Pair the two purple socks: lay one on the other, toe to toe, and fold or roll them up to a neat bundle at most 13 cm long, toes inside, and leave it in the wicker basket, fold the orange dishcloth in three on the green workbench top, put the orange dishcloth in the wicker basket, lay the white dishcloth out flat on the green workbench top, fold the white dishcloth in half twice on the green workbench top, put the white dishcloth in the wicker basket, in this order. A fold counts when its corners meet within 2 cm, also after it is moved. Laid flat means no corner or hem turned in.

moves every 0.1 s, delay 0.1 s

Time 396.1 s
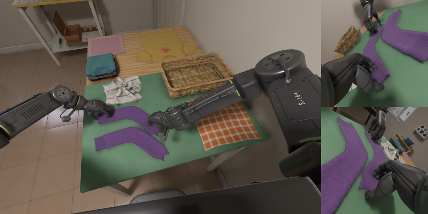C555 R495645321499600500423499564042t513512604i518567605m503566605r490567602l477569592e575557312 L430645335502600500404502473042t513488604i518433605m503433606r490433602l477431592e390576264 E492555

Rt500505500i500495500m500495500r500495500l500496500 Lt500495500i500505500m500505500r500505500l500504500
Rt500504500i500495500m500495500r500495500l500496500 L500501499t500496500i500506500m500505500r500505500l500504500
R501501499t500504500i500495500m500495500r500495500l500496500 L500502499t500496500i500506500m500505500r500505500l500504500
R500502499t500504500i500495500m500495500r500495500l500496500 Lt500496500i500506500m500505500r500505500l500504500
Rt500504500i500495500m500495500r500495500l500495500 Lt500496500i500506500m500505500r500505500l500504500
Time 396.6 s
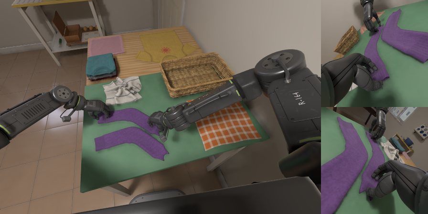C555 R495646321499600500423499564029t513518604i518560605m503560605r490560602l477562592e575557312 L430646335502600500404502473028t513481604i518440606m503440605r490441602l477438592e390577264 E492555

Rt500504500i500495500m500495500r500495500l500495500 Lt500496500i500507500m500505500r500505500l500505500
R501502499t500504500i500495500m500495500r500495500l500495500 Lt500496500i500507500m500505500r500505500l500505500
Rt500504500i500495500m500495500r500495500l500495500 L499503499t500496500i500508499m500505500r500505500l500505500
Rt500504500i500494500m500495500r500495500l500495500 Lt500496500i500508499m500506500r500505500l500506500
Rt500505500i500494500m500495500r500494500l500494500 Lt500495500i500508499m500506500r500505500l500506500
